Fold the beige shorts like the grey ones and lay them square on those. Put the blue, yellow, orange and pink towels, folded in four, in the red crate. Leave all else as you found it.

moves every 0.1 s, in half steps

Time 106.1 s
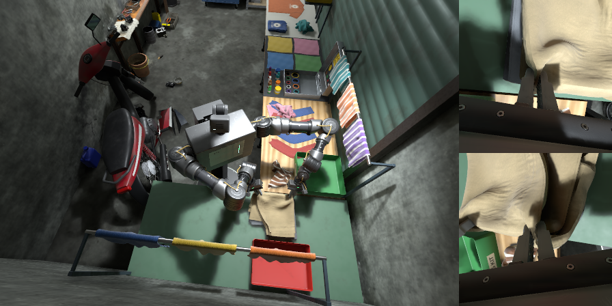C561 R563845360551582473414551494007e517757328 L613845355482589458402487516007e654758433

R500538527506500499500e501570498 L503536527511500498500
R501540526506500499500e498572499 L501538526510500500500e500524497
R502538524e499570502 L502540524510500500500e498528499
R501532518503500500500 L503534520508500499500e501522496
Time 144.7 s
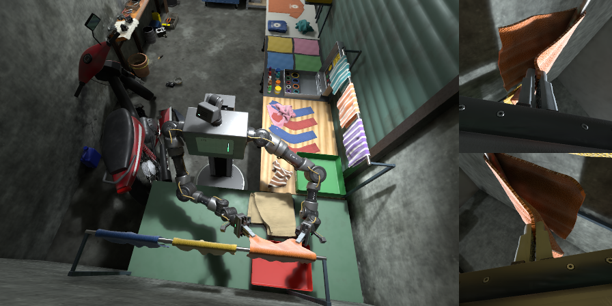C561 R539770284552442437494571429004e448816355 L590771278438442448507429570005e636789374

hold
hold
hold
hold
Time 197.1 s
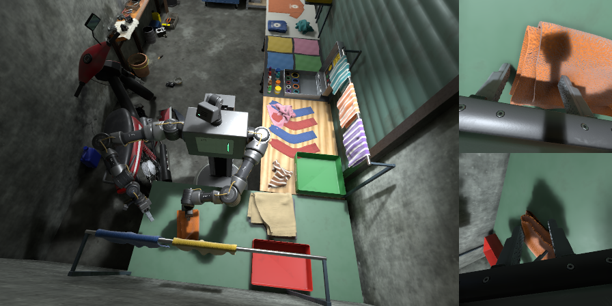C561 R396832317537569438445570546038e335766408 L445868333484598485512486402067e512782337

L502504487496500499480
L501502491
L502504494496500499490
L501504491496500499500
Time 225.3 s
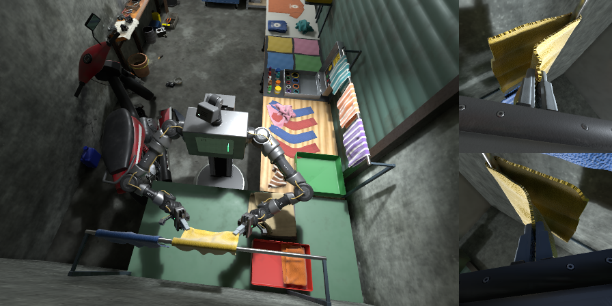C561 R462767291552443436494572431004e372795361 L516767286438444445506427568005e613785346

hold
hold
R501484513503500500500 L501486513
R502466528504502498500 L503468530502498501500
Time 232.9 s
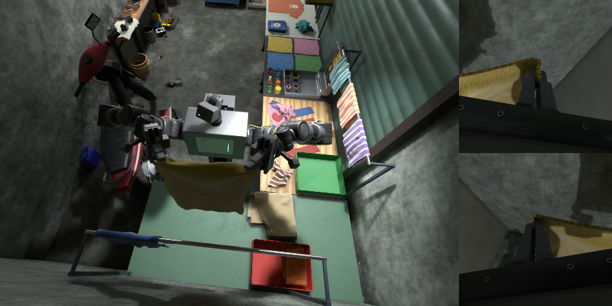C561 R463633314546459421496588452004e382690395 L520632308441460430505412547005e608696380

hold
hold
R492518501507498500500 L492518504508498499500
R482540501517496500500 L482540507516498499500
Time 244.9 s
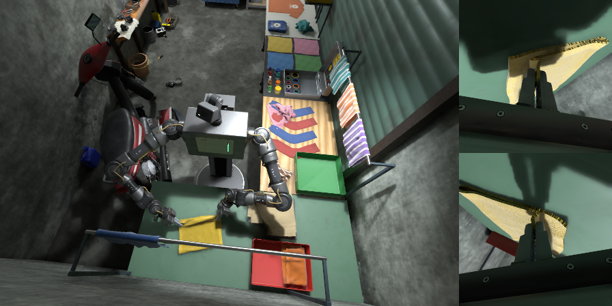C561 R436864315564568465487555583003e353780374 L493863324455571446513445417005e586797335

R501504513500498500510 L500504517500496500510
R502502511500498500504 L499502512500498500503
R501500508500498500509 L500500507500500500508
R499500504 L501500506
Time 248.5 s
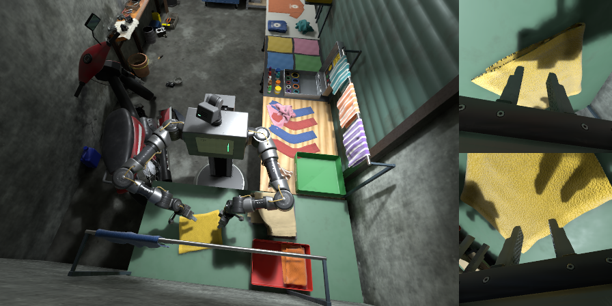C561 R456854323541590482419544537040e376758352 L498853313465590472459459419036e580770328

R537504507485468514500 L502504477495522489500
R537504507483468513503 L502504477495522489500
R537502507482468514500 L502504474495522489503
R537502507484470515500 L500502476494522491500
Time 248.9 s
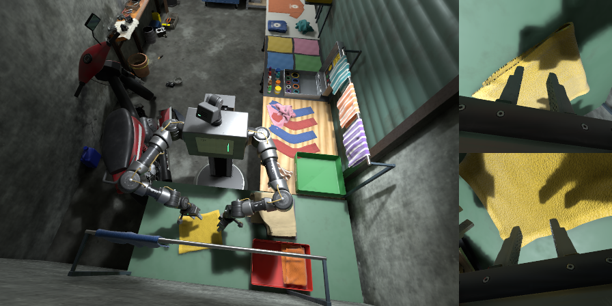C561 R463854324536591480409540515043e386757347 L499854308468591474445460426036e579769327

R538502505485470514500 L502502477494522491500
R538502505483468513500 L502502477494522488500
R537502507483468513500e556488481 L502504477494522488500e481484496
R537502507485470514500 L502504477495522489500
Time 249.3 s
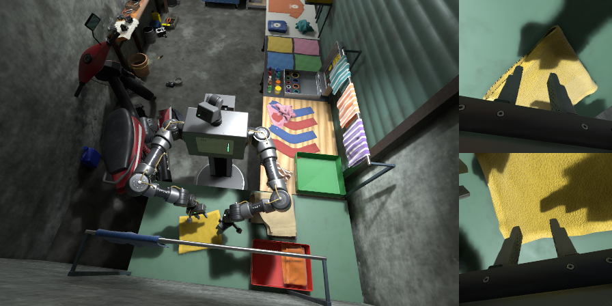C561 R471855325532592477405531490043e397755342 L499855303471592476431462438039e576767327

R538502505485468514504 L502502477495522489500
R538504505483468513500 L503502475495522489500
R538504505482468514500 L502502474495522489500
R537502507484470515500 L500502476495522489500
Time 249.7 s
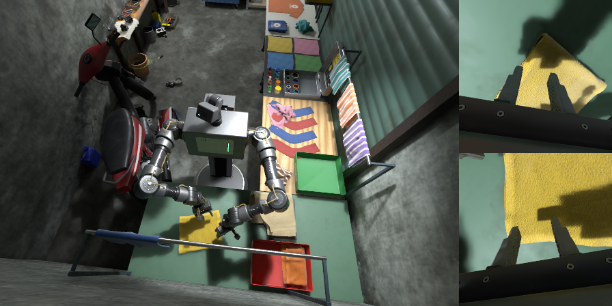C561 R480856326528592473409517463047e409753339 L499856298475594477418467453039e572765326

R538500505485470514500 L500504476493522490500
R538502505483468513500 L502504477493522490500
R538502505483468513503 L502502477495522489500
R537502507483468513500e563488499 L502502474495522489500
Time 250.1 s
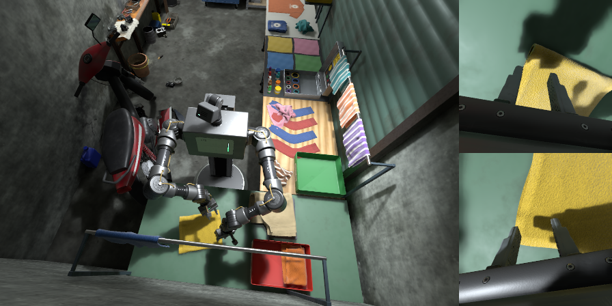C561 R487856327526591469417505444047e421752338 L500856293478595478410471466039e568763326

R538502505483468513500e566486501 L502502474495522489500
R538502505484468515500e563496501 L500502476495522489500
R538500505485470514500e544510500 L503502475495522489500
R531500505487476511500e530516500 L501504481494518491500
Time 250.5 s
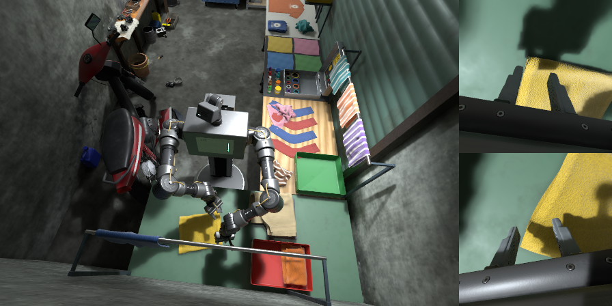C561 R495856329525590464434488426050e433751338 L500857287482596478404478484039e563762325

R521504505490482507500e520516500 L501504486495512494500
R510512503495490504500e507524498 L500510493498506496500
R504522501e494538495 L501520498
R500532500 L500534500
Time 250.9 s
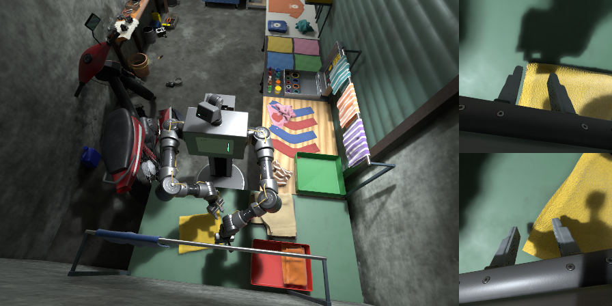C561 R497860329525589462439484422050e435757338 L500860286483596477403480488039e561763325

R498538499 L500540500
R498534499 L500534500
R500528500 L500526500
R500520500 L500518500
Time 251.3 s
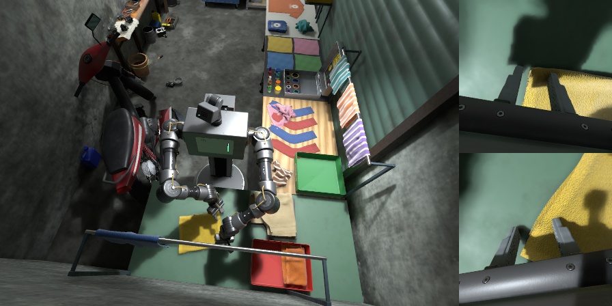C561 R497866329525589462439484422050e435763337 L500867286483596477403480488039e560768325

R500514503 L499514502
R500508500 L499510502
R500504500
L500504500
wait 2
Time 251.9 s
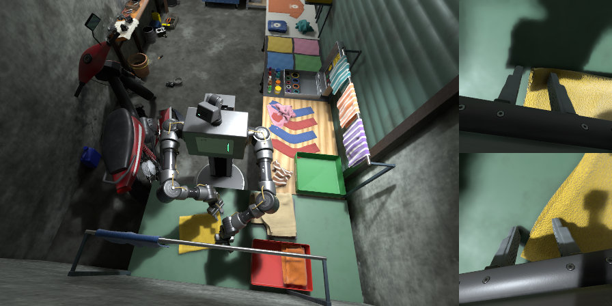C561 R497867329525589462439484422049e435765337 L500868286483596477403480488038e559769325

R498504496498500503494 L497504500501500506495
R495504494494500505485e506510499 L493504500500500510489
R494504491491500509500e508516499 L491504499499500514500
R492504487490500507491e507516500 L492502497498500516494
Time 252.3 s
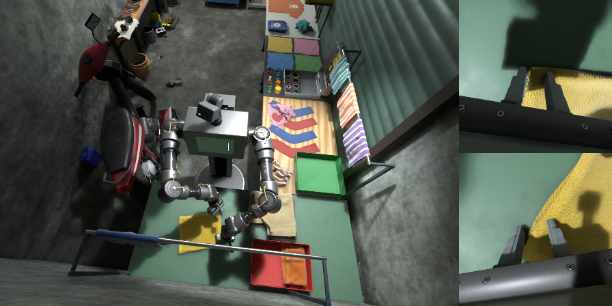C561 R497867328522588459440479423029e435767337 L499868286477594476404474488022e562770325

R492504487489500509500e512520501 L490504497497502520500
R491504489483500513490e522528504 L491504496496500522495
R491506489480502517490e539538508 L490504497497500525500
R493506490476502520497e555538510 L491504496497500525497
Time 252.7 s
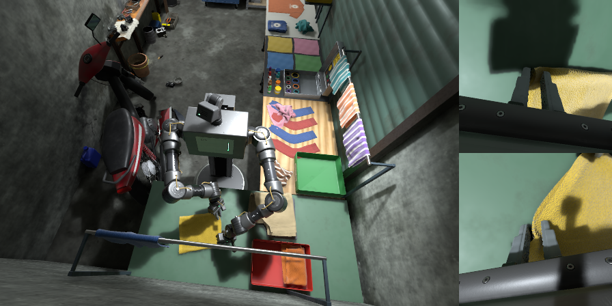C561 R496867327514585449442465426019e439771338 L498868286463590475409460489016e571774326

R494508488475500521500e565532513 L492506497498500523500
R492508487476500520491e568522515 L491508496499500519492
R492510487483500513500 L491508496499500512500
R494508488494500505497
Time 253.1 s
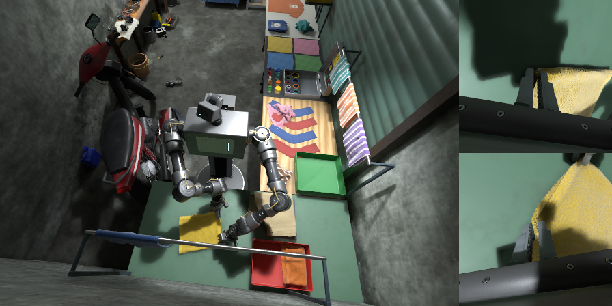C561 R495867327506578438447450432006e451775341 L498868286454585473414450490008e578777328

hold
hold
hold
R498506493 L498504496
hold
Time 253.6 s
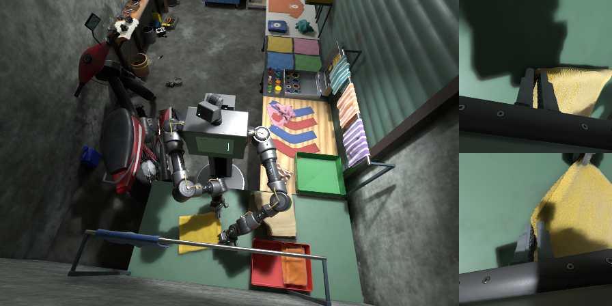C561 R495867327506579438447450431007e451775341 L497868286454585473414450490008e578778328

hold
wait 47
R496492492501506496500 L498492496
R494478491501510491500 L495478496
R491460496505516486500e485460494 L491460496498502496500e492462494
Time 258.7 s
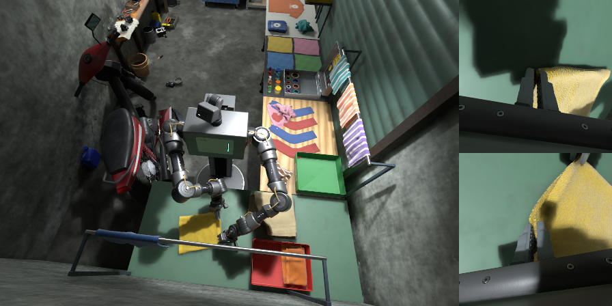C561 R494865325506579439443452433006e450774340 L497866286454585473414450490007e578776328

R487448501507520483500e486434495 L487446498e486454492
R482442501507522480495e478430494 L482440497495502496500
R478444499507522480500e469434495 L478446496
R471450496510520480500e459436495 L472452494498502496500
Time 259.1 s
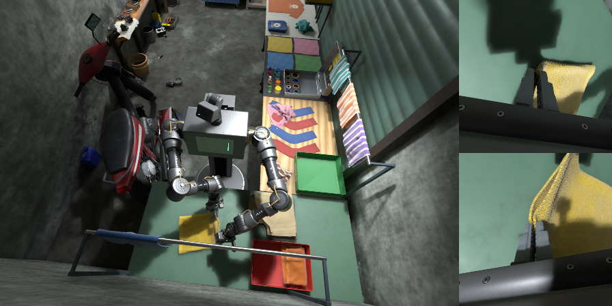C561 R492856326507581441430462440004e446761339 L494856285456585472413452492007e575767327

R464454496510520480500e444442496 L463454493498502496500
R456458495510522480500 L456456493498500496500
R454464496509522481500 L454464496498500496500
R449468495509522481500 L452468495496502495500
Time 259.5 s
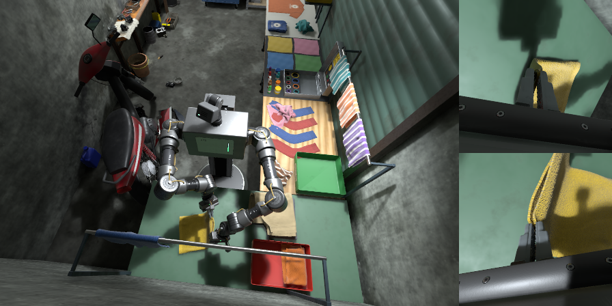C561 R483845324511583446416479451004e432751338 L485846284458586471411454493007e567761326

R448474494509522481500 L449474492
R443480493510522480500 L445478490497502498500
R446484493509520481500 L447482491497500498500
R464490496504512488500 L466490495497500498500
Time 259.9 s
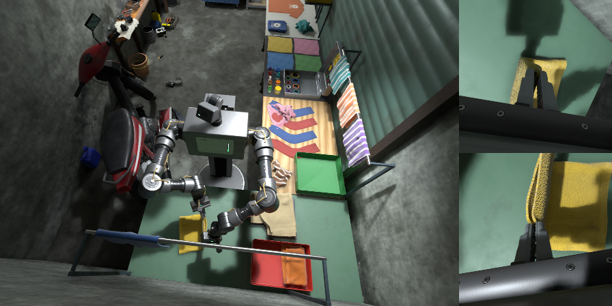C561 R471841323514585449407493463004e414749339 L475841282459586470410456495007e556759325

hold
hold
L506500499
hold
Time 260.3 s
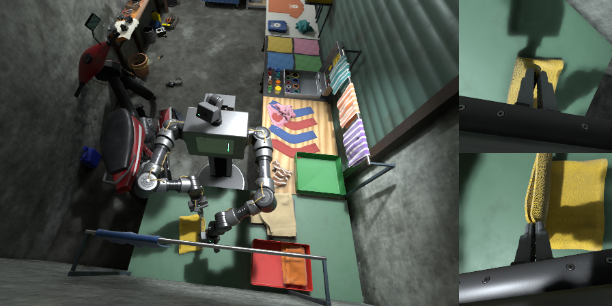C561 R470840323515585449406495465004e411749340 L473841282460586469410456496007e555759325

hold
R497500500501500498500
hold
R502500501
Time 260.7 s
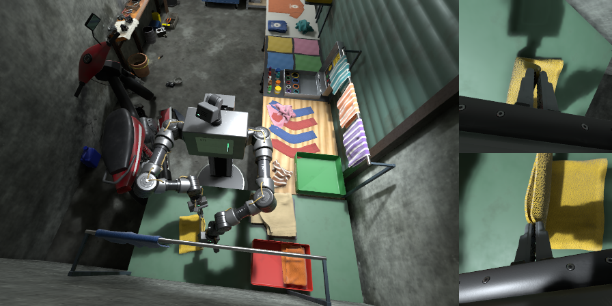C561 R470840323515585449406496465004e410749340 L473841282460586469410456496007e555759325

R490500500502504497500 L491500499498500499500
R467502498505512489500 L468502496
R446504496509520481500e416510520 L448504494498502496500
R436510493508522479500 L437508491496502495500
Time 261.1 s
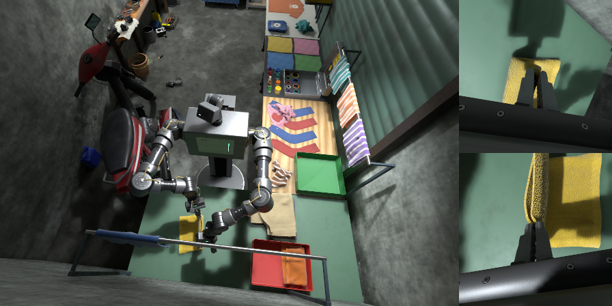C561 R464841322517585451404503472004e401751342 L468841281460586469410457496007e548759325

R438514494508522479500 L440510491496502495500
R444516496510522480500 L446514493495500496500
R450520494510522480500 L451520492495500496500
R452528495508524479500 L453528493
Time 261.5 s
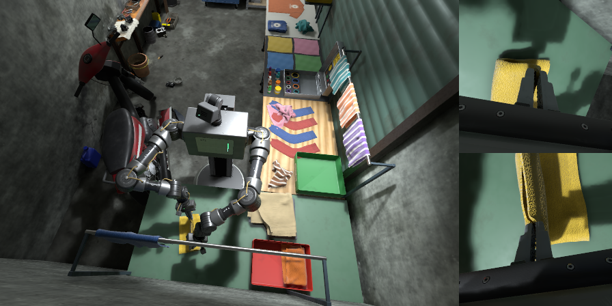C561 R452844320522586453402518489004e381757349 L456845279463587467408460498007e534763328

R454538496509524477500 L455536494497502498500
R459544495509524477500 L460542493495502496500
R468550496509524477500 L469546495495502496500
R477554498509524477500 L478550496495500496500
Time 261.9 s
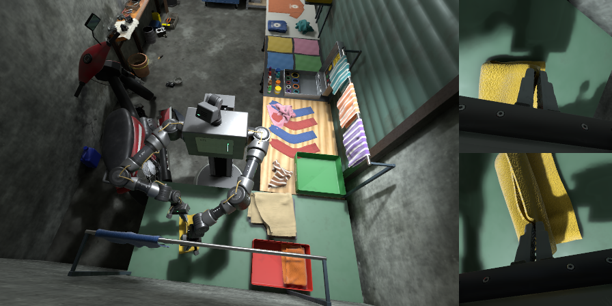C561 R444851319527585454405532505003e367769358 L448852278464587466407462500007e522770331

R486550499510522480500 L485548497495500496500
R491542499507518483500e483534520 L492542497
R496528499504512488500e493522512 L497528498498500499500
R499516502502506494500e494514508 L498514499498500499500
